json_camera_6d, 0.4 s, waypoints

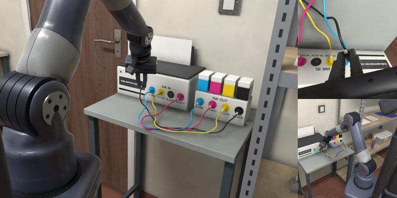R -27 -59 1036, 1 68 73, -100 -6 7, 12. Camera 458, 3 -93 -38
{"arm": {"position": [-0.027, -0.059, 1.036], "rotation": [-0.092, 0.730, -0.678, -0.996, -0.063, 0.066], "gripper": 0.012}}

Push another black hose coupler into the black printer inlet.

{"arm": {"position": [0.048, -0.018, 1.048], "rotation": [-0.457, 0.674, -0.580, -0.872, -0.209, 0.444], "gripper": 0.000}}
